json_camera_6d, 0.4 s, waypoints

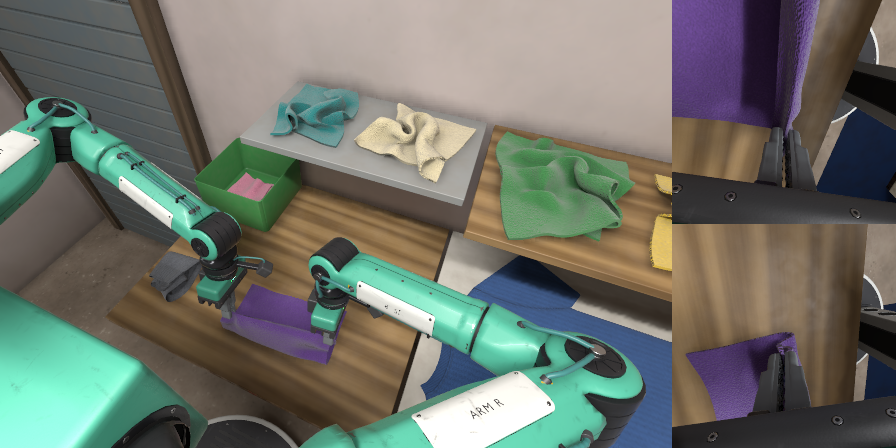R -13 234 747, -6 80 59, -30 55 -78, 3. L -235 190 787, -6 81 59, -30 55 -78, 4. Base. Camera 808, -1 -66 -75
{"right": {"position": [-0.013, 0.234, 0.747], "rotation": [0.952, 0.223, -0.209, -0.300, 0.554, -0.777], "gripper": 0.003}, "left": {"position": [-0.235, 0.190, 0.787], "rotation": [0.951, 0.226, -0.209, -0.301, 0.546, -0.782], "gripper": 0.004}, "base": [0.000, 0.000, 0.000]}

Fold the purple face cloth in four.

{"right": {"position": [-0.008, 0.232, 0.773], "rotation": [0.952, 0.224, -0.208, -0.293, 0.477, -0.828], "gripper": 0.001}, "left": {"position": [-0.229, 0.187, 0.812], "rotation": [0.951, 0.229, -0.208, -0.295, 0.468, -0.833], "gripper": 0.000}, "base": [0.000, 0.000, 0.000]}
